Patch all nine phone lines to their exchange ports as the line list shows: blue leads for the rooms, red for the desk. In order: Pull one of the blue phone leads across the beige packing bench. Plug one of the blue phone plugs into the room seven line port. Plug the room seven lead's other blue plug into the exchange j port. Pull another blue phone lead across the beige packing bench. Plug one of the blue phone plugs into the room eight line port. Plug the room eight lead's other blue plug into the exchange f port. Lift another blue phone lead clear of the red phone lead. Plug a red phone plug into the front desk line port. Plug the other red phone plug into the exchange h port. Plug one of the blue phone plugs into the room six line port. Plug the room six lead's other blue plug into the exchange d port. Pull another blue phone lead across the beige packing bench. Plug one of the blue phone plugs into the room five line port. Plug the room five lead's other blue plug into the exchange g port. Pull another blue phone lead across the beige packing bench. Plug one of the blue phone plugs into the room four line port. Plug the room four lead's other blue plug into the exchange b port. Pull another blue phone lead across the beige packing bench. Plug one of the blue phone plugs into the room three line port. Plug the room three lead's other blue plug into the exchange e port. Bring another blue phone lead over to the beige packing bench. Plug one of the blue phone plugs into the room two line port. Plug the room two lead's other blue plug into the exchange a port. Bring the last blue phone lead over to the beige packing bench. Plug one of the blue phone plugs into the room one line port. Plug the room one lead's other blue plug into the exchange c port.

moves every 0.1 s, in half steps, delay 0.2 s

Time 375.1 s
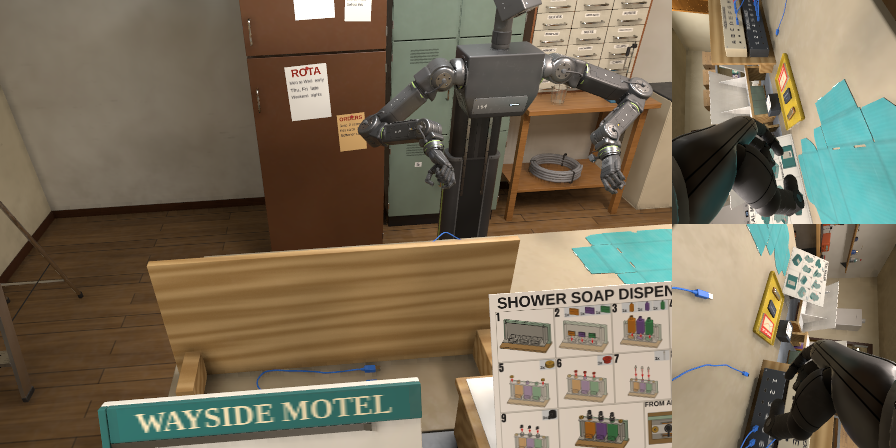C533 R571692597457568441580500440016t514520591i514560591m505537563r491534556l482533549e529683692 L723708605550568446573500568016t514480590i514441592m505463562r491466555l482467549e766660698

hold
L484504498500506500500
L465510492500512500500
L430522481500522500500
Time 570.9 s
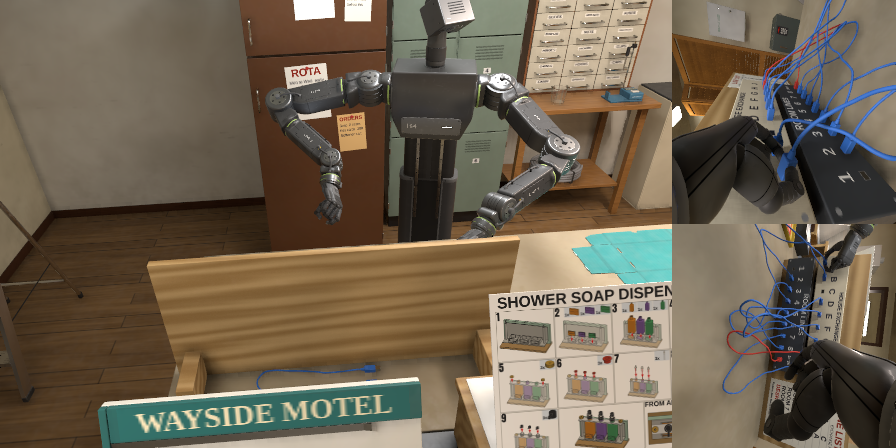C533 R481708576442568455562500421016t514519591i514559591m505536562r492534556l482533550e448646666 L572705504493577437599514506004t519474591i515451592m506463553r491464547l482465542e654660579

L501498506
L501498508t497489495
L500498512
L500498514
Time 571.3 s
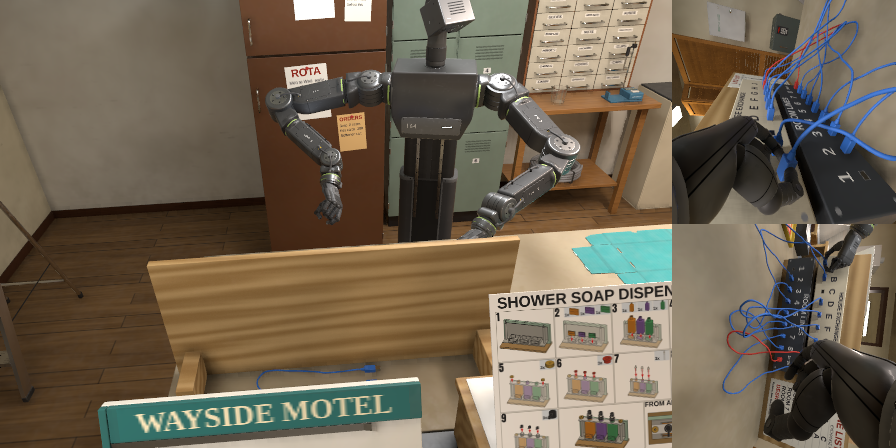C533 R481708576442568455562500421016t514519591i514559591m505536562r492534556l482533550e448646666 L572705505493577437599514506005t517474591i515451592m506462552r491464547l482465542e654660580

hold
hold
L501498504
hold
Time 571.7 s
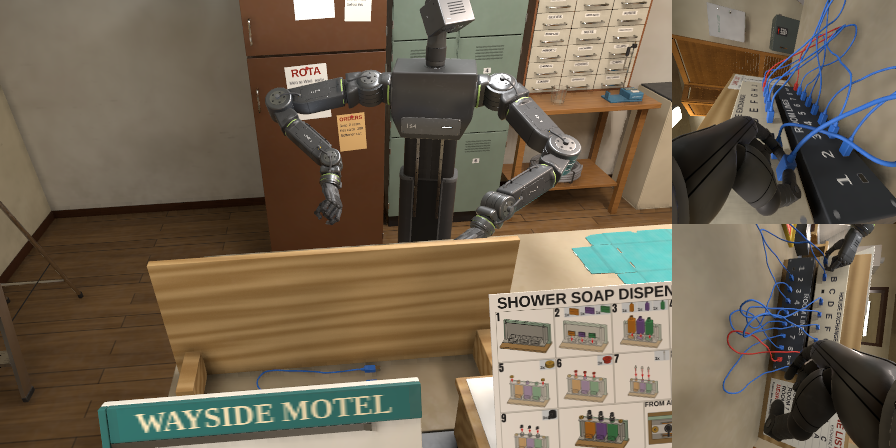C533 R481708576442568455562500421016t514519591i514559591m505536562r492534556l482533550e448646666 L572705506493577437599514506005t515474591i515451593m506462552r491464546l482465542e655660580

hold
L500500514
L500500528
L500500550
L497498570
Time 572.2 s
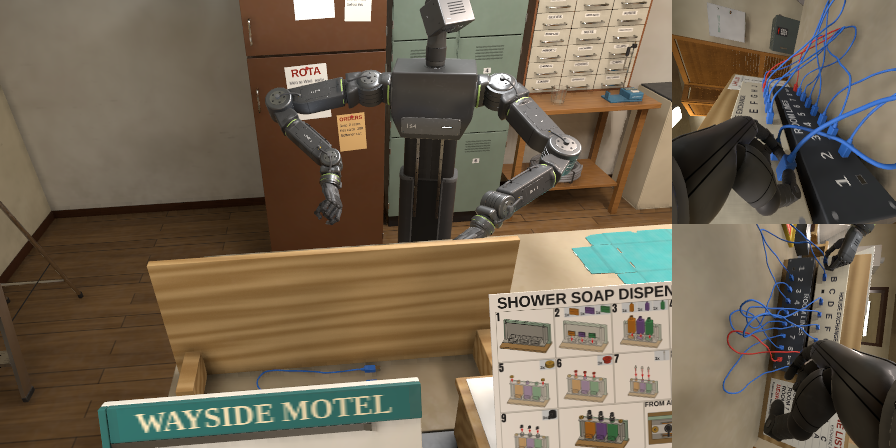C533 R481708575442568455562500421016t514519591i514559591m505536562r492534556l482533550e448646666 L572705508493577437599514506005t515474591i515451593m506462552r491464547l482465542e656661581

L497500586
L500502595t500487494i503514490m500501501
L512516598498500498500t501485493i504516488
L528534596497500496500t501483491i504518486
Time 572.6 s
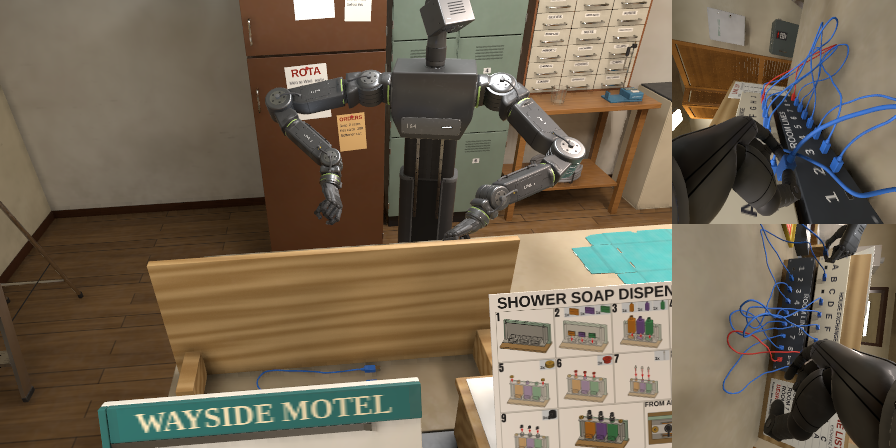C533 R481708576442568455562500421016t514519591i514559591m505536562r492534556l482533550e448646666 L571705521493577437599514506005t515474591i515451593m506462552r491464547l482465542e662665586

L549560587495500493500t501481489i504520484
L569578577493500493500t502479488i505521483
L580592571491500491500t502478487i505522482
L582594567489500489500
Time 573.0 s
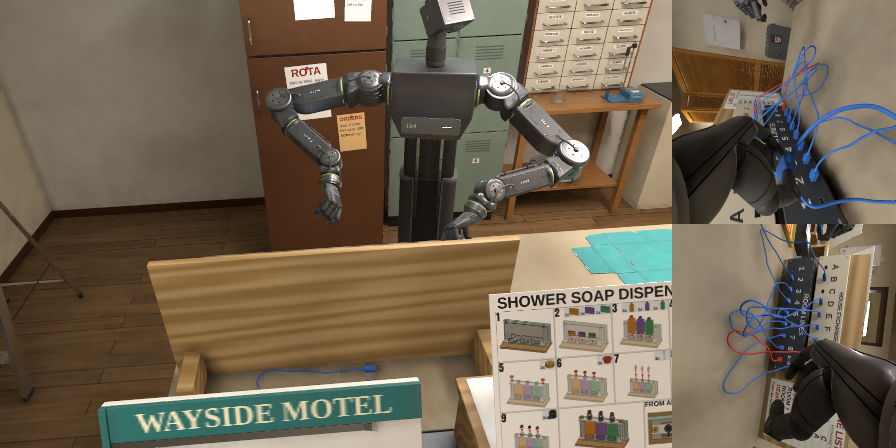C533 R481708576442568455562500421016t514519591i514559591m505536562r492534556l482533550e448646666 L578714536496575434599511506004t515474591i516451593m506463553r491464547l482465542e671672595

L582596567489500489500t502480488i505520483
L583596563491500489500t502479488i505521483
L580596556491500489500t502480488i505520483
L573592542491498491500t501483491i504518486m500499500
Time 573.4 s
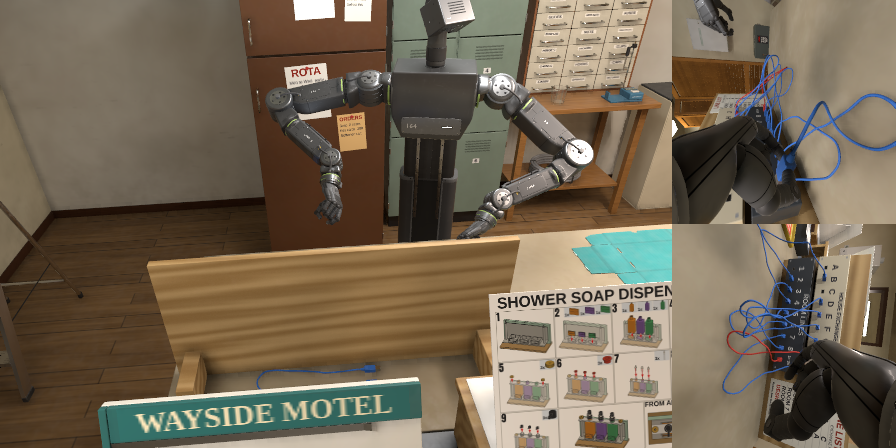C533 R481708576442568455562500421016t514519591i514559591m505536562r492534556l482533550e448646666 L593730548500571430600505505004t515474591i515451592m506463553r491464547l482465542e680677609

L553578509493498493500t500487494i503514490m500499499
L534562474t500490495i503512491
L514546449t500489495i503513491
L508536438
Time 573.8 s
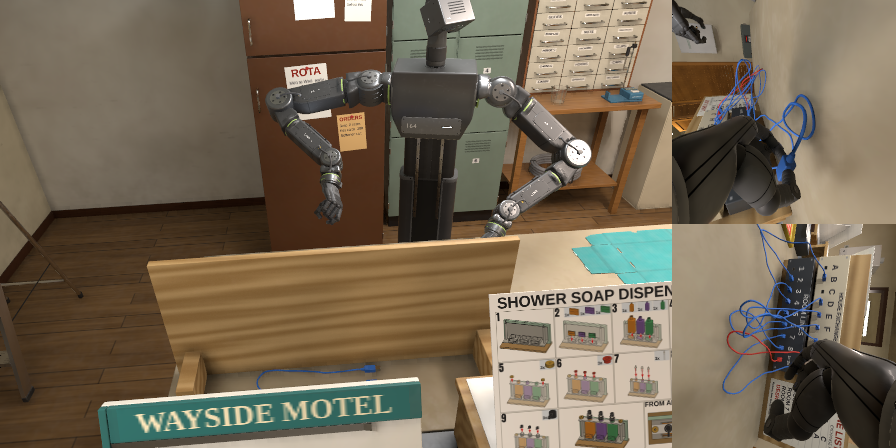C533 R482708576442568455562500421016t514519591i514559591m505536562r492534556l482533550e448646666 L603745550504568427600501506005t514474591i515451592m506462552r491464547l482465542e681681618

L503528442t501486493i504515489m500500501
L505522448t501483492i504517488
L503516458t501481490i504518486
L503510464t502479489i505520484
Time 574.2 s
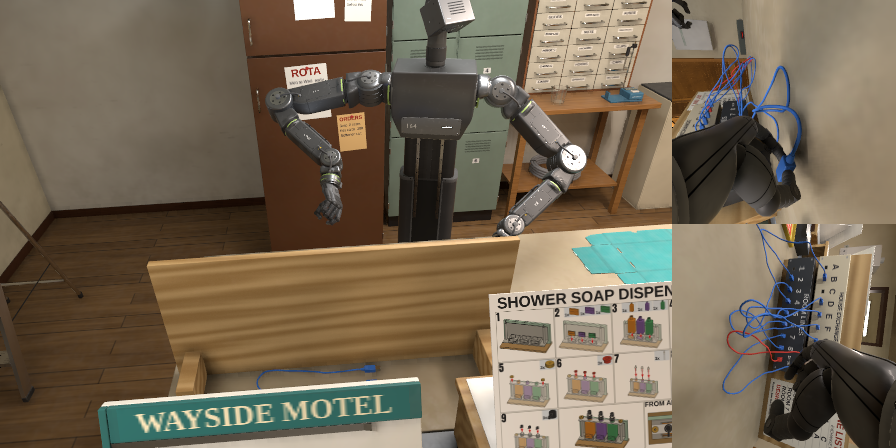C533 R481708575442568455562500421016t514519591i514559591m505536562r492534556l482533550e448646666 L604751540504568427600500506005t514474591i515451592m506462552r491464547l482465542e676683612

L502506468t502480489
L504506472t501485493i503516489m500500499
L503504478t500489496i502512492
L502504486t500492497i502509494
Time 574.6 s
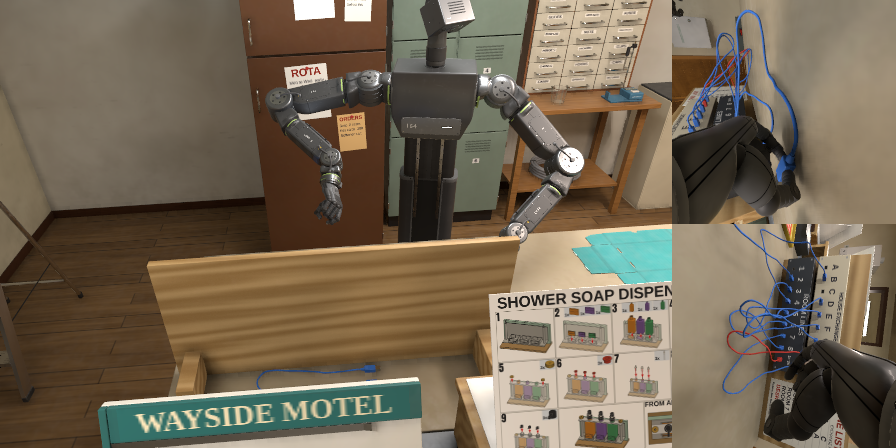C533 R481708576442568455562500421016t514519591i514559591m505536562r492534556l482533550e448646666 L604752534504568427600500506005t514474591i515451592m506462553r491464547l482465542e673683608

Lt500497499i500503498m500500501
Lt501501500i498500500m500500501
Lt501502500i499499500
Lt500502500i499498500
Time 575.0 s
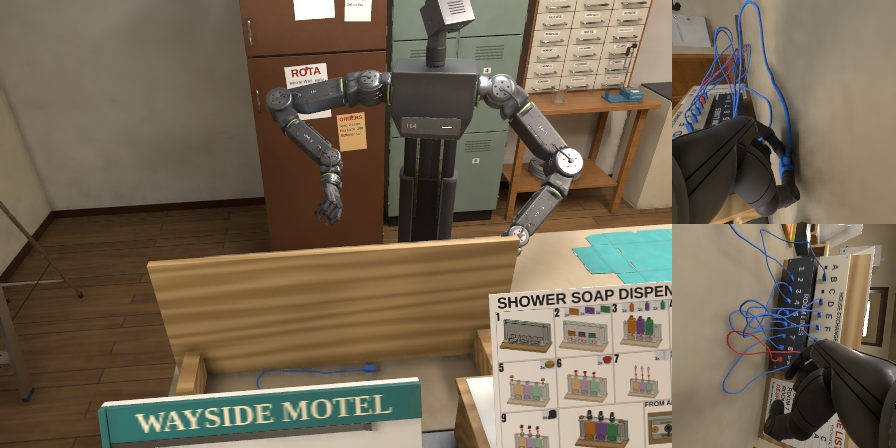C533 R481708576442568455562500421016t514519591i514559591m505536562r492534556l482533550e448646666 L604753532504568427600500506006t514475591i516451592m506462553r491464547l482465542e672683607

Lt500503500i499497500
Lt499506500i498492500m500501501r500501501l500501501
Lt499506500i498491499m500501505r501503503l501502502
Lt500503499m500502506r500501504l500501504
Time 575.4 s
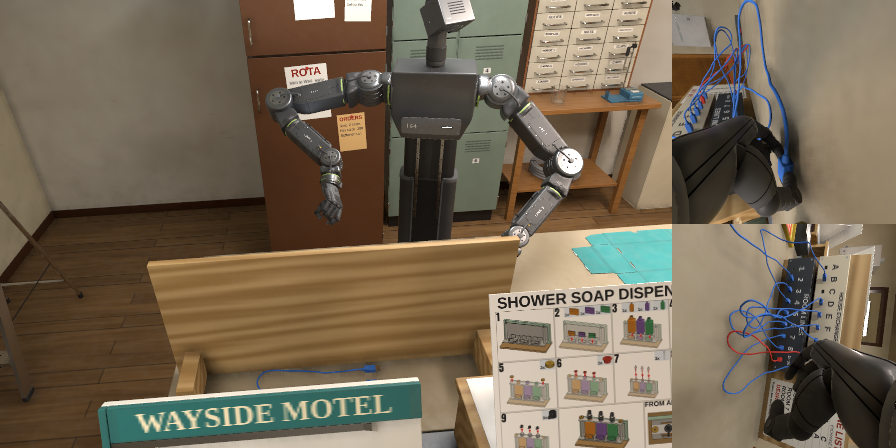C533 R481708576442568455562500421016t514519591i514559591m505536562r492534556l482533550e448646666 L604753532504568427600500506012t514479591i515447592m506462553r491464547l482465542e672683607

Lt500500499i500497500m500501506r500501503l501502504
Lm500500505r500500505l500501505
Lt500499500
Lr500500504
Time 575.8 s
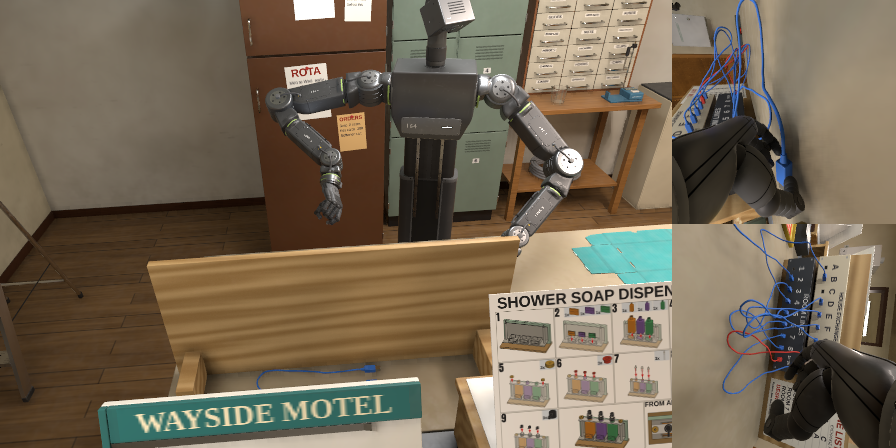C533 R481708576442568455562500421016t514519591i514559591m505536562r492534556l482533550e448646666 L604753532504568427600500506017t514481590i514440592m506464560r491466551l482467547e672683607

Lm500500501
Ll501500501
hold
L502496502
L501480508
L500464514
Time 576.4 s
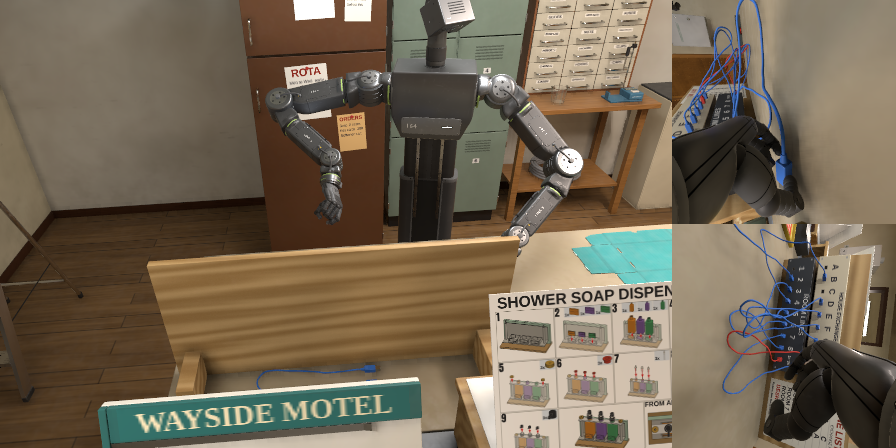C533 R481708576442568455562500421016t514519591i514559591m505536562r492534556l482533550e448646666 L604753532504568427600500506016t514481590i514440592m506463562r492466555l482468550e672683607

L499452520500502500500
L499450520
L500464514
L501482508
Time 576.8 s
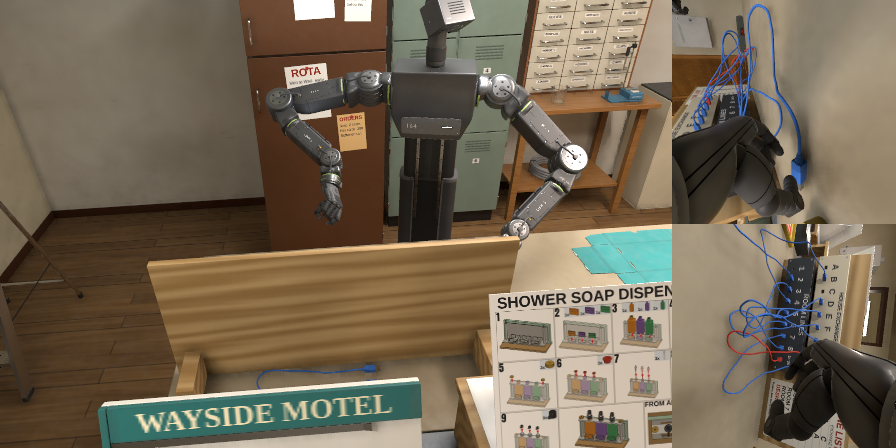C533 R481708576442568455562500421016t514519591i514559591m505536562r492534556l482533550e448646666 L604746534504568427600500506016t514481590i514440592m506463562r492466555l482468550e677679607

hold
hold
hold
hold
L500502498500494498500
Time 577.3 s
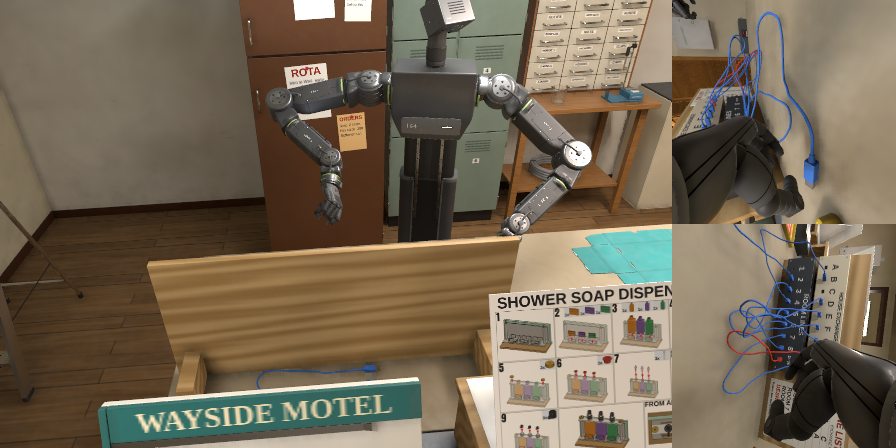C533 R481708576442568455562500421016t514519591i514559591m505536562r492534556l482533550e448646666 L604744535504568427600500505016t514481590i514440592m506463562r492466555l482468550e678678607

L501508496500486498500
L501520490500474500500
L502530486500464500500e465552520
L504536486500466500500
L503536492500474500500
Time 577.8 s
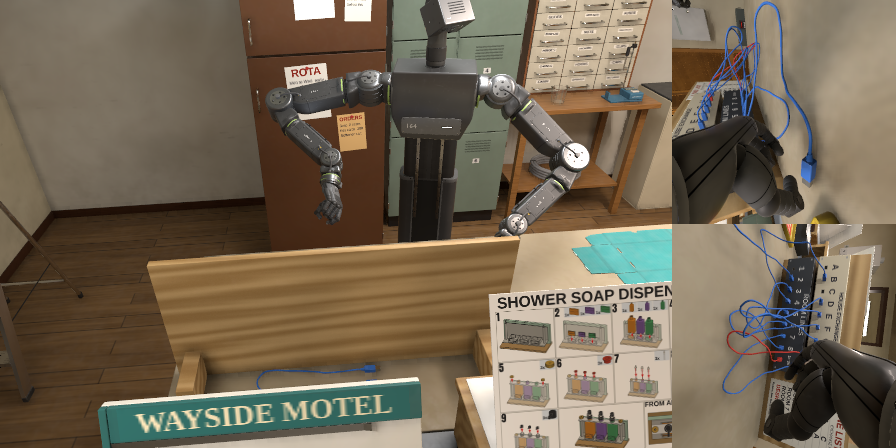C533 R481708576442568455562500421016t514519591i514559591m505536562r492534556l482533550e448646666 L604746534511568428599500515016t514481590i514440592m506463562r492466555l482468550e674683609

L502528498
L500518500
hold
hold
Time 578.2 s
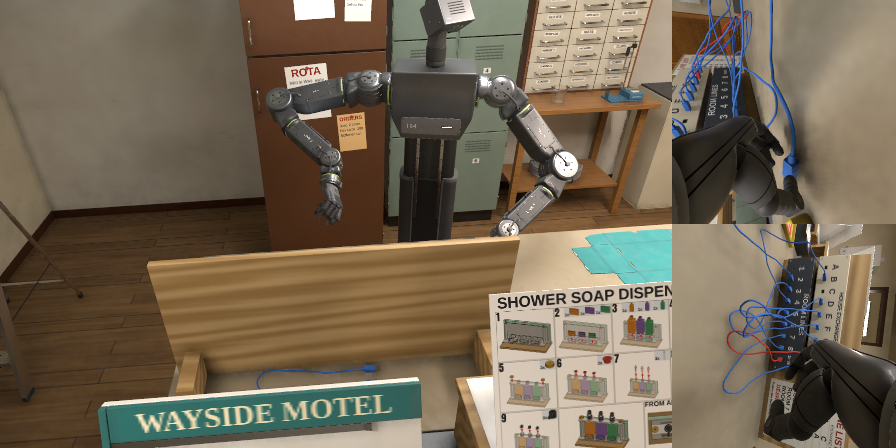C533 R481708576442568455562500421016t514519591i514559591m505536562r492534556l482533550e448646666 L605752532521569430596500529016t514481590i514440592m506463562r492466555l482468550e670688611

hold
Lt500497500i500503499
Lt501495500i501506499
hold
Li500505500
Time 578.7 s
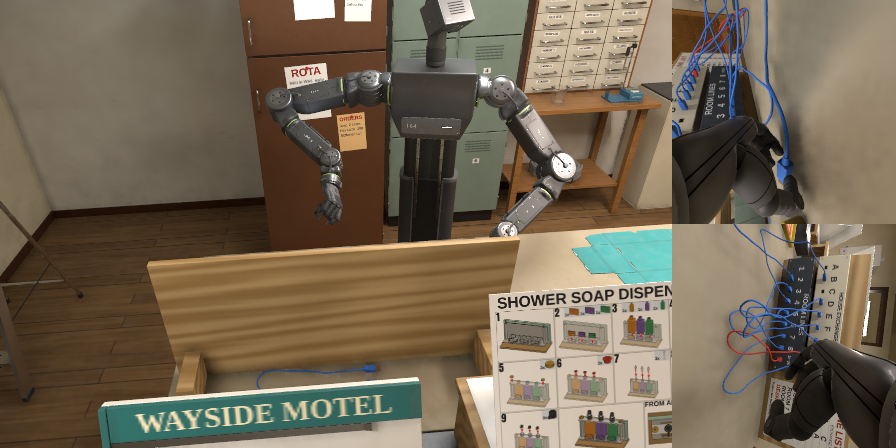C533 R481708576442568455562500421016t514519591i514559591m505536562r492534556l482533550e448646666 L605753532521569430596500529015t514480590i514442592m506463562r492466555l482468550e670689612

Li500504500
Lt500499500i500504500
Lt500498500i501505500
Lt500501500i500501500
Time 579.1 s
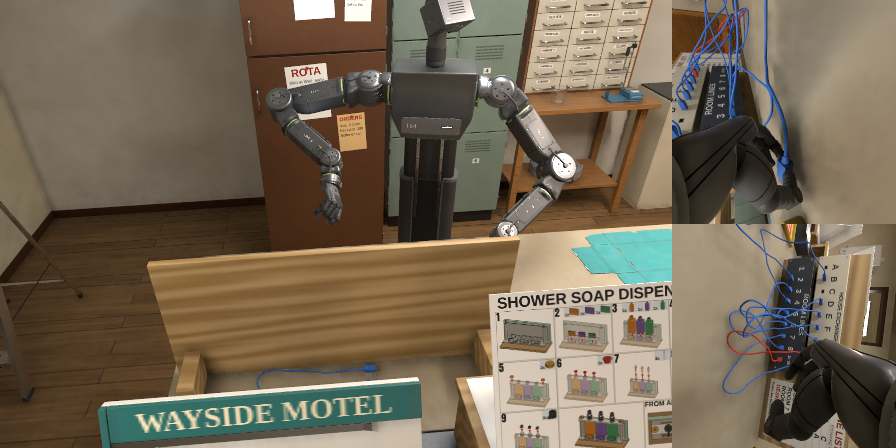C533 R481708576442568455562500421016t514519591i514559591m505536562r492534556l482533550e448646666 L605753532521568430596500529008t515476590i515448591m506463562r492466555l482468550e670689612

Lt500492496i501507496m500500499r500500499l500499499
Lt502484492i503514491m500500497r500500497l500500498
Lt502479488i504518487
Lt503480489m500500497l501500498
